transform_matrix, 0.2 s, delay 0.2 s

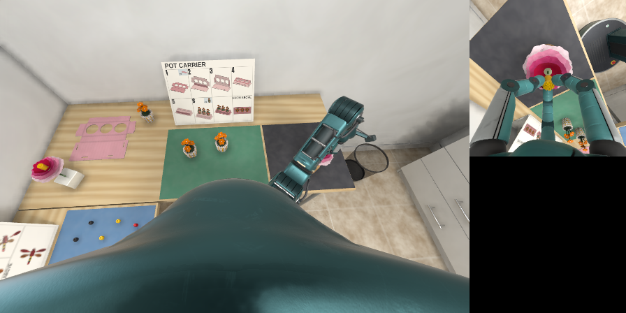R 439 -349 188, 0 0 -100, -50 87 0, 14, tips 0 -14 152, 14 8 152, -12 7 152. Base. Camera 93 0 778, 45 0 -89, -1 -100 0
matrix: -0.865 -0.501 -0.002 0.439 -0.501 0.865 0.000 -0.349 0.001 0.001 -1.000 0.188; gripper: 0.014; thumb: 0.000 -0.014 0.152; index: 0.014 0.008 0.152; middle: -0.012 0.007 0.152
base: 0.000 0.000 0.000

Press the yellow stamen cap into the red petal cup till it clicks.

matrix: -0.865 -0.501 -0.001 0.439 -0.501 0.865 -0.001 -0.351 0.001 0.000 -1.000 0.170; gripper: 0.000; thumb: 0.000 0.006 0.140; index: -0.010 -0.006 0.134; middle: 0.013 -0.007 0.134
